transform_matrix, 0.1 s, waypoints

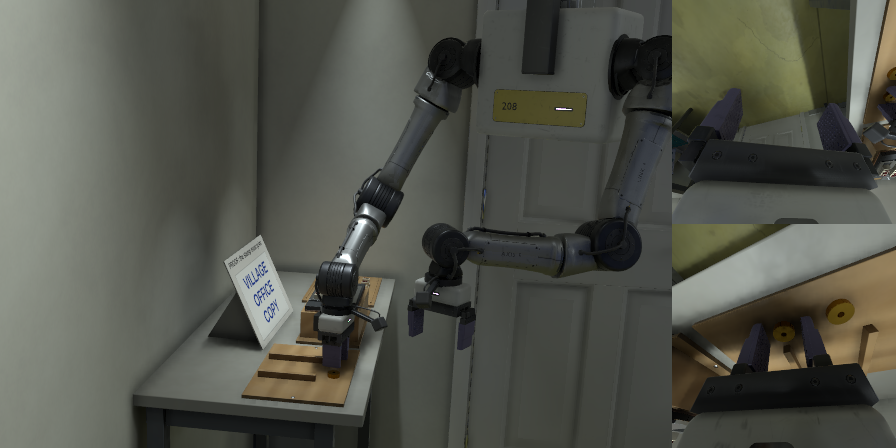R 427 -264 18, 0 0 -100, 94 35 0, 41. L 449 -2 139, 0 0 -100, 0 -100 0, 94. Base. Camera 1644 666 612, -78 -60 -19, -62 79 3
right matrix: -0.345 0.939 0.002 0.427 0.939 0.345 0.000 -0.264 -0.001 0.001 -1.000 0.018; gripper: 0.041
left matrix: 1.000 0.000 0.000 0.449 0.000 -1.000 0.000 -0.002 0.000 0.000 -1.000 0.139; gripper: 0.094
base: 0.000 0.000 0.000

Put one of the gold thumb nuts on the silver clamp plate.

right matrix: -0.339 0.941 -0.005 0.427 0.941 0.339 -0.001 -0.264 0.000 -0.006 -1.000 0.015
